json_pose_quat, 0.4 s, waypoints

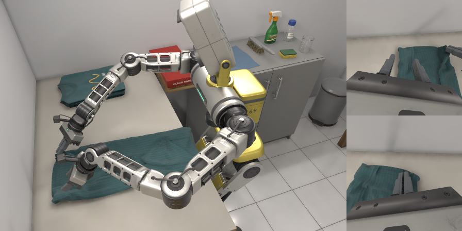R 704 -69 854, 66 28 -69, 39 -92 0, 2. L 656 132 904, 65 -17 -74, -26 -97 0, 49. Base. Camera 423 779 1748, -18 -71 -68, -97 25 -1
{"right": {"position": [0.704, -0.069, 0.854], "rotation": [0.077, -0.902, -0.182, -0.384], "gripper": 0.002}, "left": {"position": [0.656, 0.132, 0.904], "rotation": [0.045, 0.926, -0.124, 0.355], "gripper": 0.049}, "base": [0.000, 0.000, 0.000]}

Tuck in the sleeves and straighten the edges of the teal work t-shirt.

{"right": {"rotation": [0.079, -0.901, -0.187, -0.383], "gripper": 0.005}, "left": {"position": [0.664, 0.124, 0.898], "gripper": 0.046}, "base": [-0.001, 0.000, 0.000]}
